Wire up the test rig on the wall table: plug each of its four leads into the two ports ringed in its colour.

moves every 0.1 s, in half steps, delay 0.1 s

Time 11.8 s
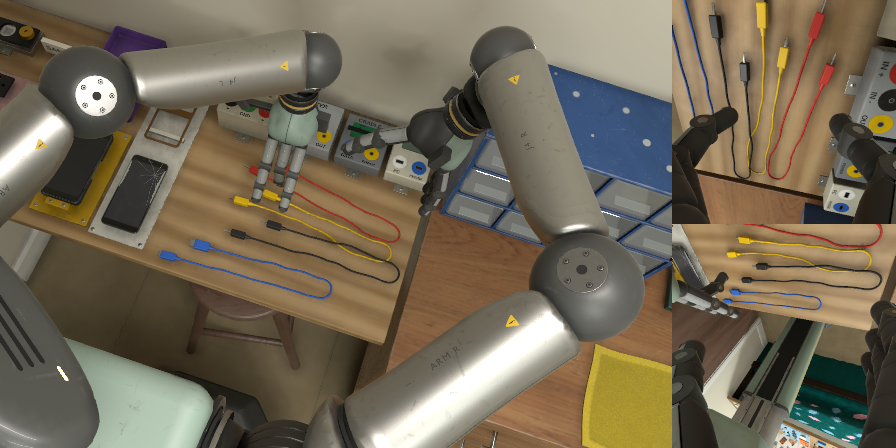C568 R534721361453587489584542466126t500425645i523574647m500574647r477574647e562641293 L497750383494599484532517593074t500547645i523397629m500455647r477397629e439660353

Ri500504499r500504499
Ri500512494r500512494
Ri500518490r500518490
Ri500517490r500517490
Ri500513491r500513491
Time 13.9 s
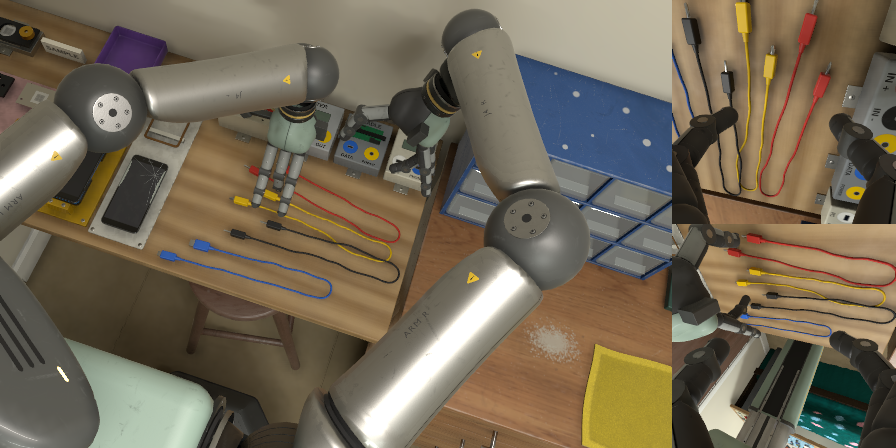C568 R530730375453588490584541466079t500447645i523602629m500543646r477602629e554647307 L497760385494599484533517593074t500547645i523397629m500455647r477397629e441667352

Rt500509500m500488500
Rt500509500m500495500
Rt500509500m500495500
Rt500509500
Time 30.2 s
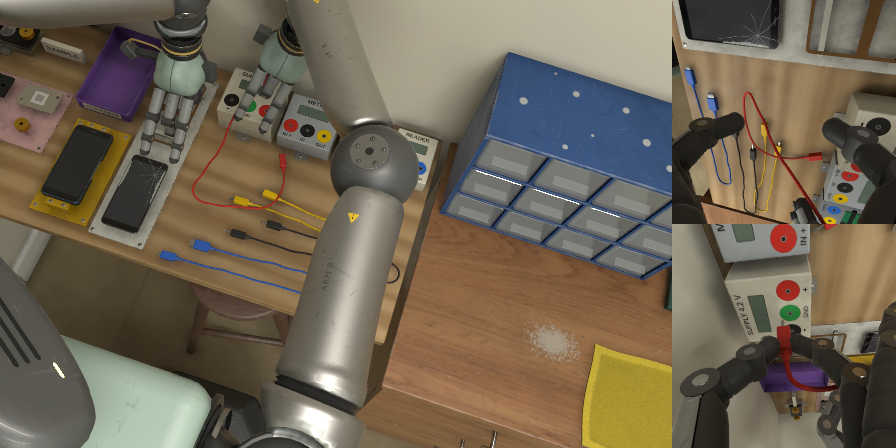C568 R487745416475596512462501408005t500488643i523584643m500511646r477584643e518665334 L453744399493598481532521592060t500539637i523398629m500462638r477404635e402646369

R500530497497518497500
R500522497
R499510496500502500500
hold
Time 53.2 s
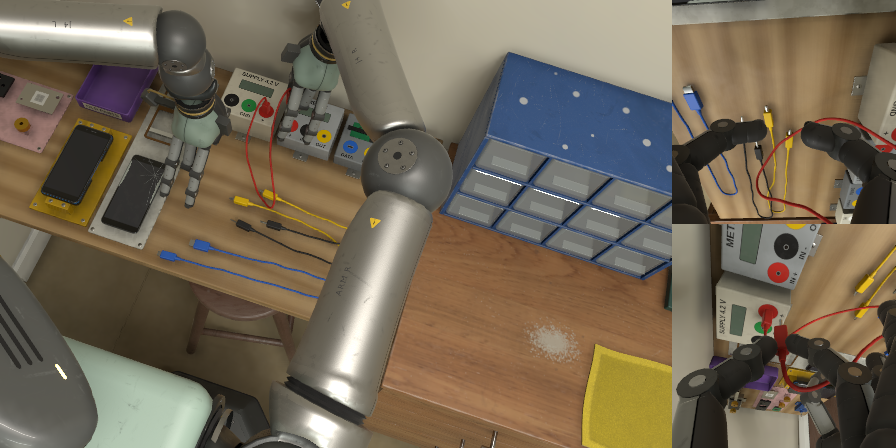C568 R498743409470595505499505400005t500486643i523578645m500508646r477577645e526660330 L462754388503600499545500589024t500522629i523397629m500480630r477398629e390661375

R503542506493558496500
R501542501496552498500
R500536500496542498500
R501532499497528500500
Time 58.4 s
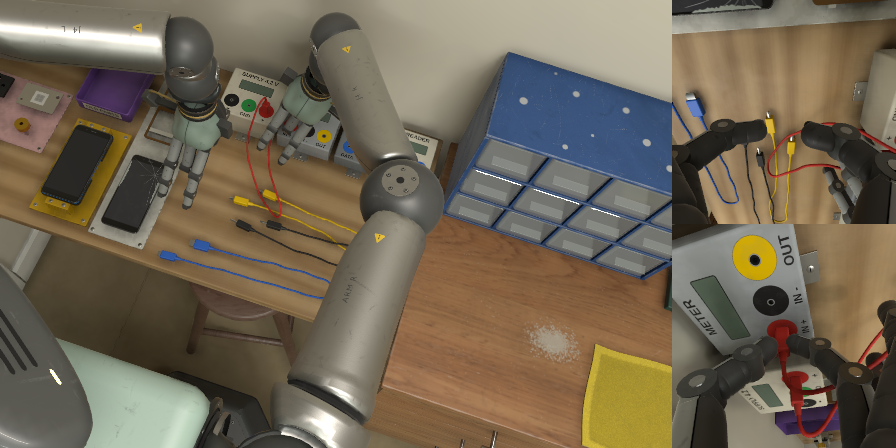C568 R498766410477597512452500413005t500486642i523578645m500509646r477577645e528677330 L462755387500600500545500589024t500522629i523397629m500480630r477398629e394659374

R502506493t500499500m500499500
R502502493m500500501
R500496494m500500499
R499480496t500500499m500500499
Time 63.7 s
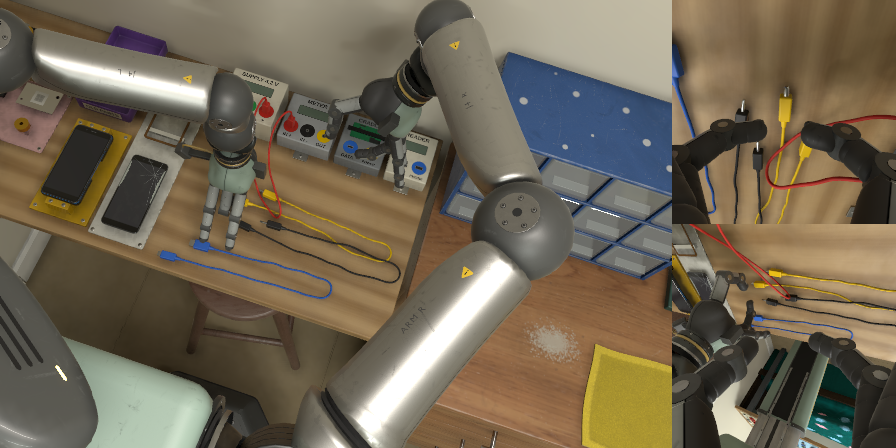C568 R518730379452587490584542466040t500470645i523600631m500528647r477602630e552650310 L474772376500600500530500595024t500522629i523397629m500480630r477398629e407668372

R436498508 L499534499
R443498507 L497534497
R457498504 L497528497
R477498499 L499522499
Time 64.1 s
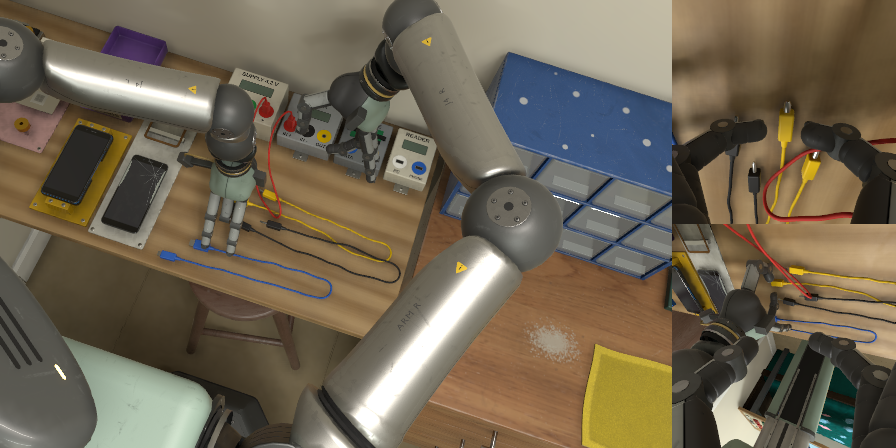C568 R507730381452587489584542466040t500470645i523600631m500528647r477602630e550651313 L474779376500600500530500595024t500522629i523397629m500480630r477398629e408673372

L499516499
Li500501500
R499500499 Li500502502
L499504496i500504504
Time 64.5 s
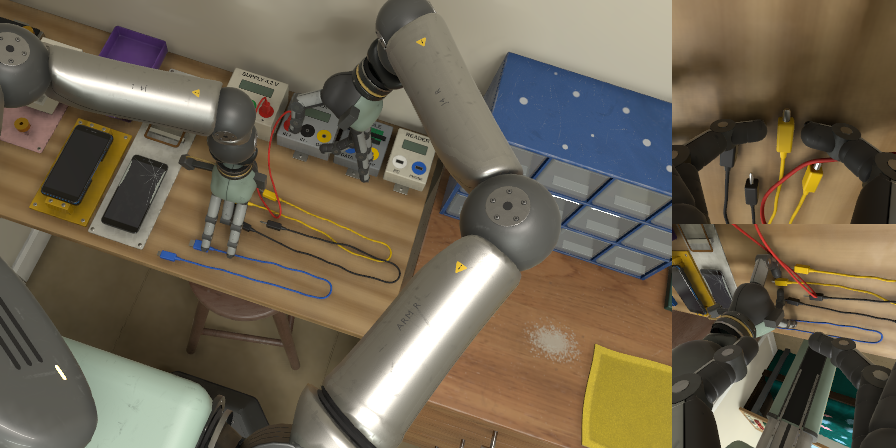C568 R505730381452587490584542466040t500470645i523600631m500528647r477602630e550651313 L474781376499600499530501595024t500522629i523394626m500480630r477398629e409675371

Li500503503
Li500505504
Li500503503
R499496499 Li500503503
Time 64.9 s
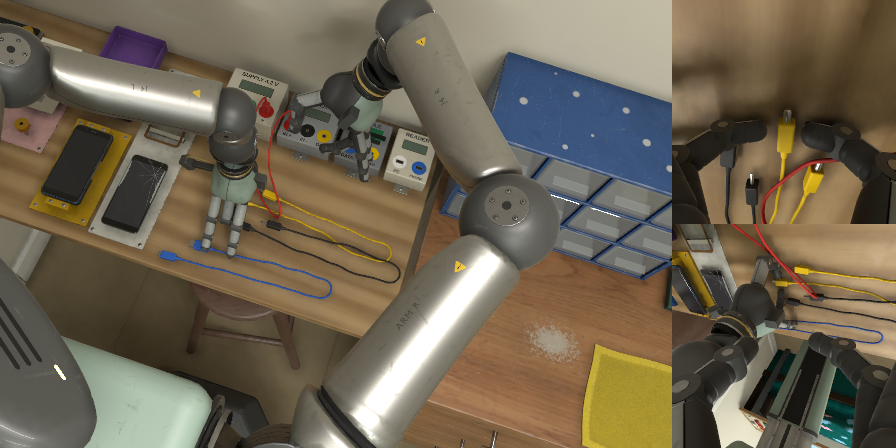C568 R505730381452587490584542466040t500470645i523600631m500528647r477602630e550652313 L474781376499600499531502595024t500522629i523395627m500480630r477398629e410675371

Li500503503
R499496499
hold
Li500504503
hold
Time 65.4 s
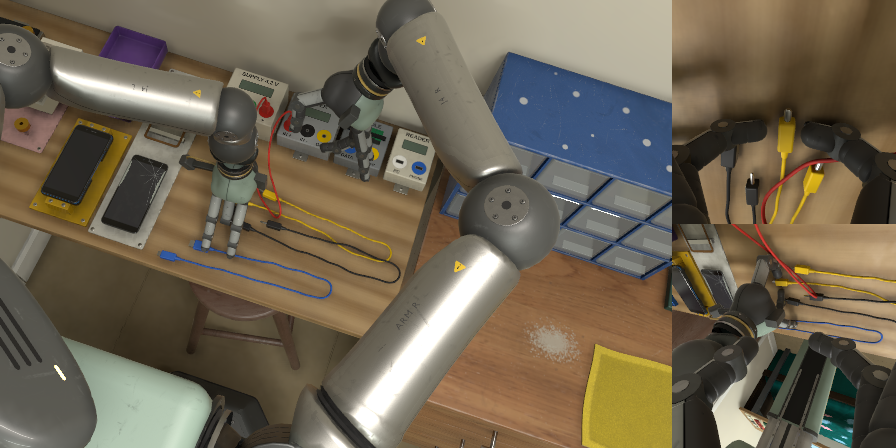C568 R505729381452587490584542466040t500470645i523600631m500528647r477602630e550651313 L474781376499600498531502595024t500522629i523395627m500480630r477398629e410675371

L499504499t500497500m500503500
L499508499t500495500i500502502m500505500
hold
Lt500496500m500505500
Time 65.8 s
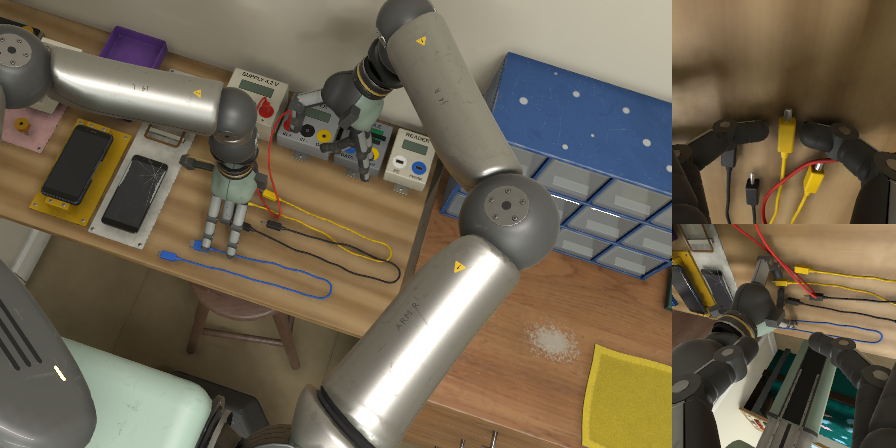C568 R505729381452587490584542466040t500470645i523600631m500528647r477602630e550651313 L474781376499600498531502595020t500520629i523395627m500482630r477398629e410676371

L497506497t500497500m500505500
Lt500497500m500505500
L497500497t500497500m500505500
L497492497t500501500m500501500e500490503
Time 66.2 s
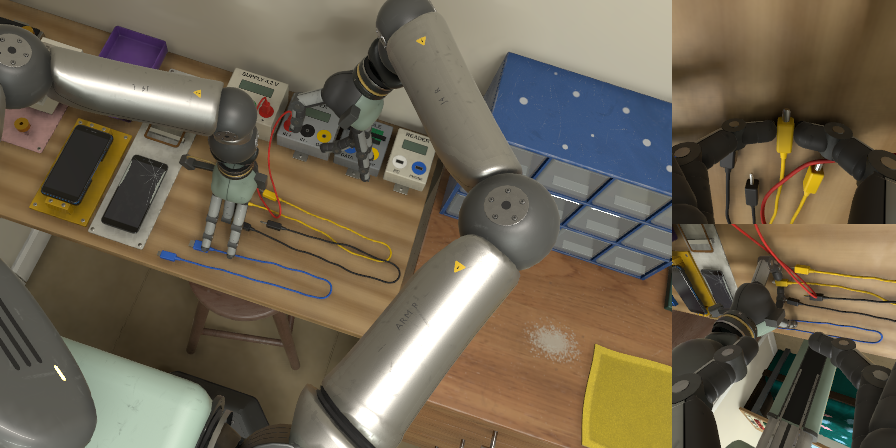C568 R505729381452587490584542466040t500470645i523600631m500528647r477602630e550651313 L474782376499600498531502595011t500516629i523394626m500488630r477398629e410676371

L499486499t500496498i500504504m500507496r500502502
R497498497 L499480499t500492495i500506505m500514491r500504504
L497466500t500488492i500508506m500519487r500506505
L497450500t500489493i500507505m500517488r500506505
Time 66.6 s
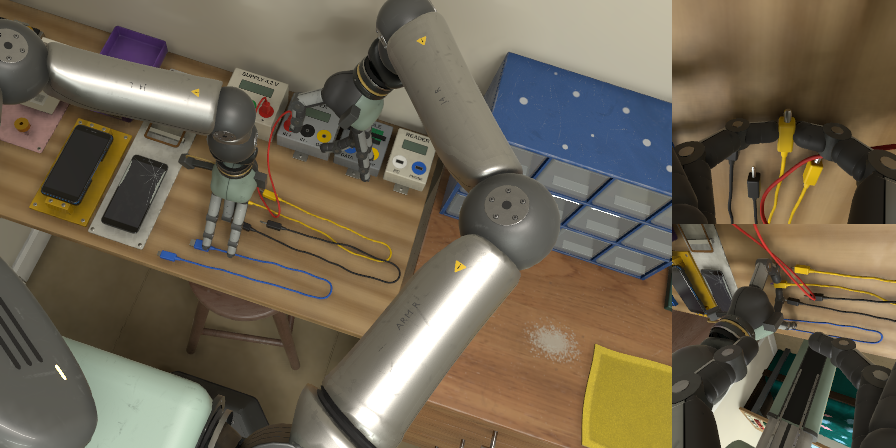C568 R505729381452587490584542466040t500470645i523600631m500528647r477602630e550651313 L474779376499600499530501595007t500515629i523399631m500490630r477399630e409673371

L499436501496500487500t500488493i500506505m500518488r500506505
L498432504491500470500i500507504r500507505
L498438507486500456500i500507504r500507505
L498446510482500448500i500507504r500506504
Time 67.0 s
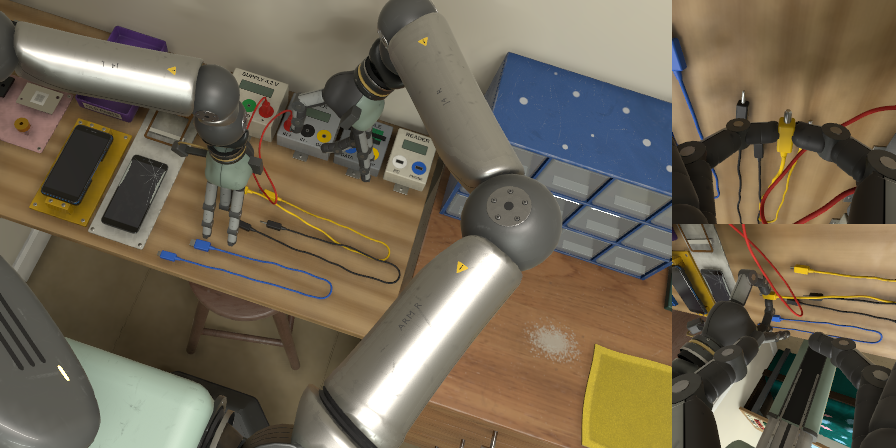C568 R506729381452587490584542466040t500470645i523600631m500528647r477602630e550651313 L475767377510599497530500595007t500514628i523408637m500490630r477406637e399667374

L501454510479502443500i500507504r500506504
L503456509481502441500
R493500498 L503458509482500443500i500507504m500519488
R480498502 L504458510481500444500e410550480
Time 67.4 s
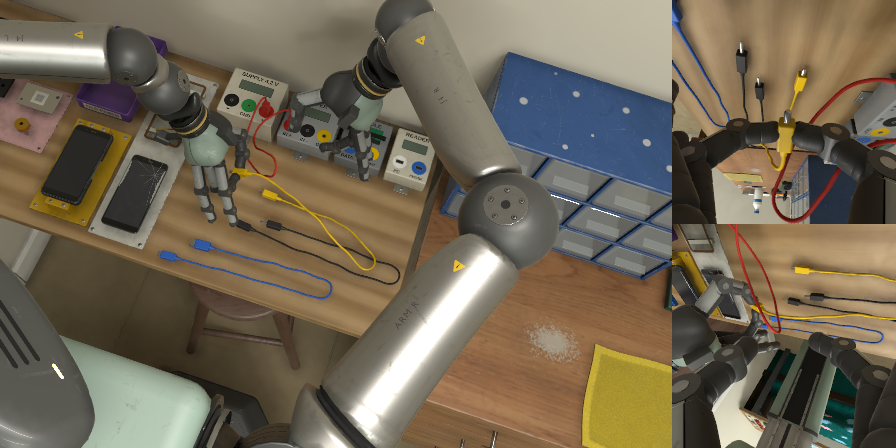C568 R505729381452587490584542466040t500470645i523600631m500528647r477602630e550651313 L476756379548586484531500595007t500514628i523416642m500490630r477414642e370673375

R463498510 L504460510481502441500e422552475
R443498518 L504460510481502441500
R431500520 L503464509482500446500
R430498522 L504468507485500451500
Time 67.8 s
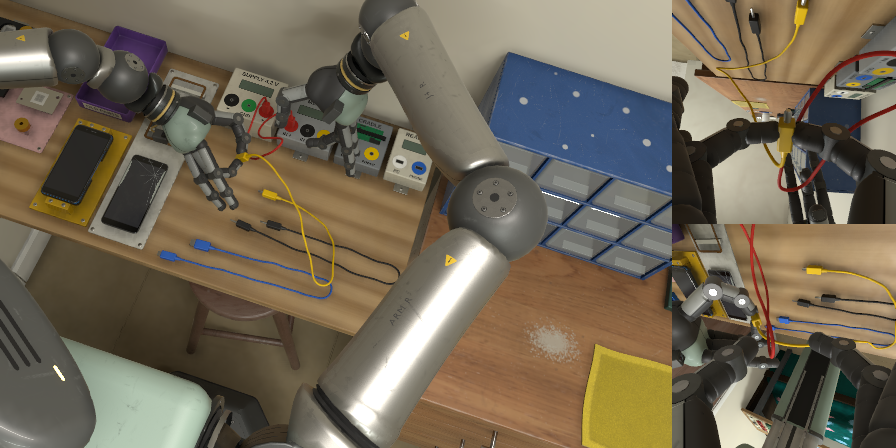C568 R498729384452587490584542466040t500470645i523600631m500528647r477602630e546652316 L478746381578556473532500595006t500514628i523421645m500490630r477415642e353684370

R443498518 L504476504487500463500
R459498511 L504482502491500473500
R477498505 L504488499495500483500
R492498500500500500500
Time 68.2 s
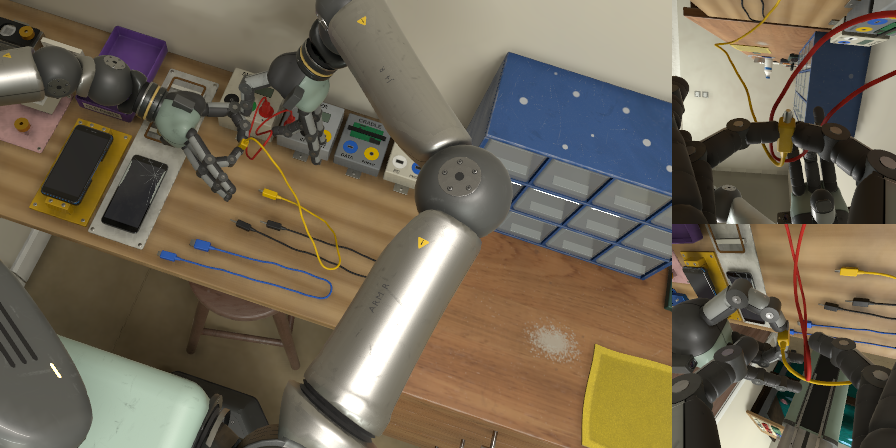C568 R485729388453587489584542466040t500470645i523600631m500528647r477602630e539653322 L478740383591529469533500595006t500514628i523421645m500490630r477415642e348694366

hold
hold
hold
hold
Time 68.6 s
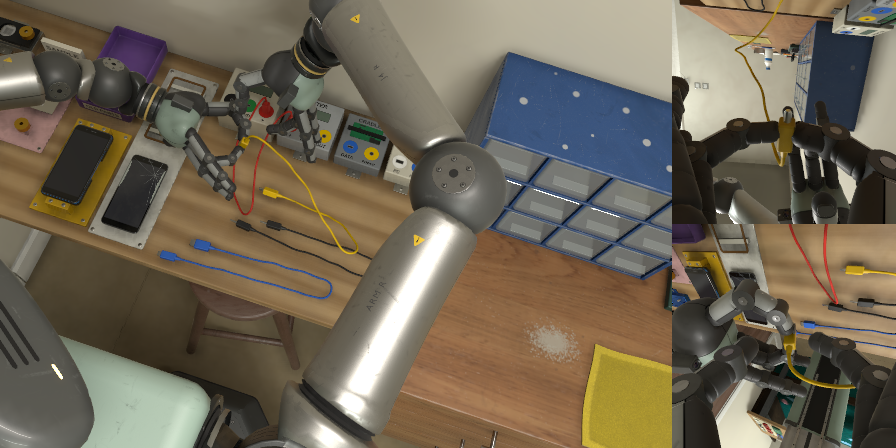C568 R484729389453587489584542466040t500470645i523600631m500528647r477602630e538653322 L479739383591526469533500595006t500514628i523421645m500490630r477415642e347695366

hold
R502498496 L502498496
L504498496
hold
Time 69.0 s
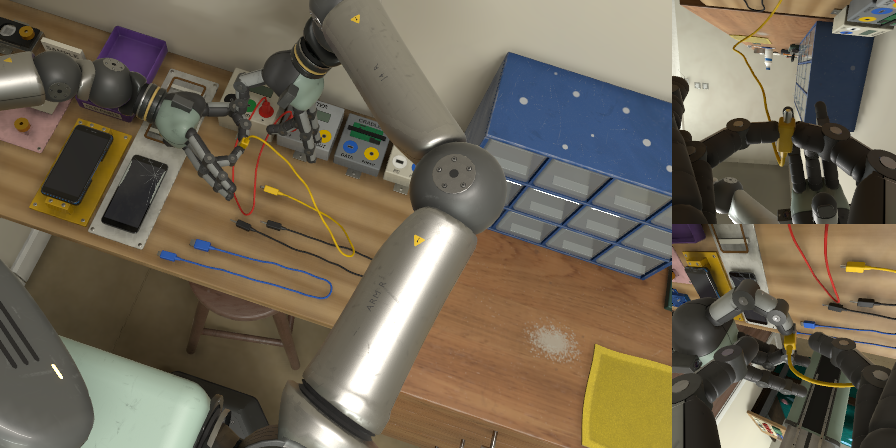C568 R484729389453587489584542466040t500470645i523600631m500528647r477602630e538653322 L479740382591526469533500595006t500514628i523421645m500490630r477415642e347695366

hold
hold
hold
hold
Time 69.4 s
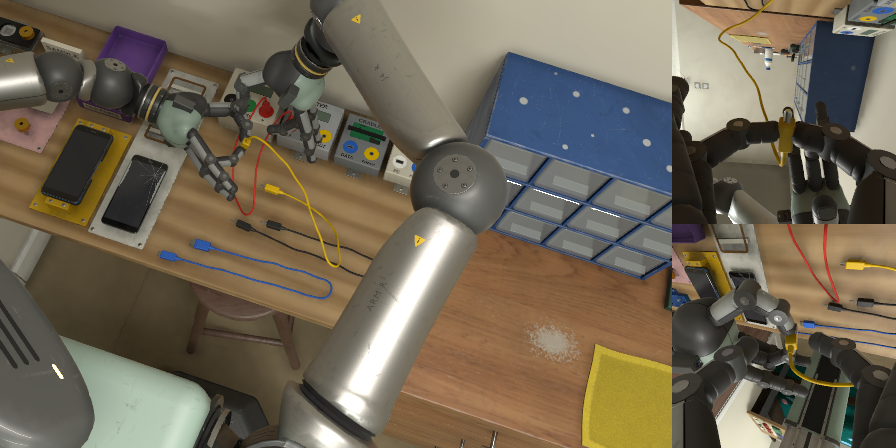C568 R484729389453587489584542466040t500470645i523600631m500528647r477602630e538653322 L479740382591526469533500595006t500514628i523421645m500490630r477415642e348695366

R498510489504498507500t500503501i500502498m500496500
R494522479508494512500t500504501m500494500
R491526476507494510500t500505500
R488524476504496507500t500505500m500494500
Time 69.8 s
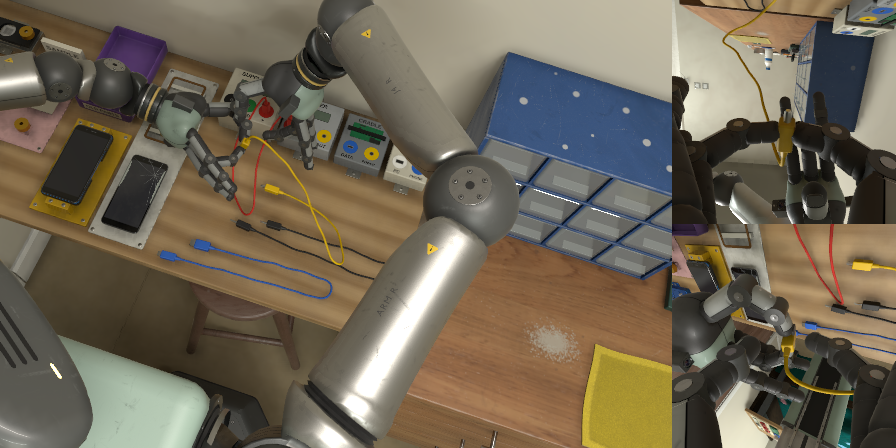C568 R483732386448585491583547470034t500472645i523600632m500524647r477602630e543656320 L479740382591526469533500595006t500514628i523421645m500490630r477415642e348695366

R487520480t500506500m500494500
R488514484501500501500t500505500m500494500
R492506491t500505500m500494500
R496502493t500506500m500494500
